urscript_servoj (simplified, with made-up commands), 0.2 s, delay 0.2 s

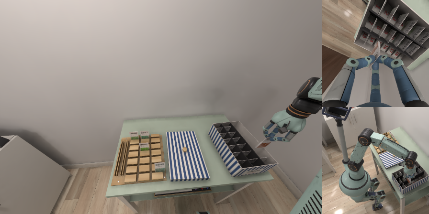R joints 47 12 94 8 66 -52, 320 -340 190, -1 -1 -100, 100 4 -1, 0, tips 0 -9 146, 6 4 145, -6 4 146. Torso joints 189. Base. Camera 62 203 622, 77 -6 -64, -8 -100 0
servoj([0.8254, 0.2155, 1.6443, 0.1321, 1.1599, -0.9052])
rq_move(255)
set_thumb([0.000, -0.009, 0.146])
set_index([0.006, 0.004, 0.145])
set_middle([-0.006, 0.004, 0.146])
set_torso([0.189])
set_base([0.000, 0.000, 0.0000])

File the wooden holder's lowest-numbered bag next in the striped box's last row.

servoj([0.8018, 0.2202, 1.7141, 0.0989, 1.0468, -0.9053])
set_thumb([0.000, 0.000, 0.141])
set_index([-0.004, -0.002, 0.139])
set_middle([0.003, -0.002, 0.140])
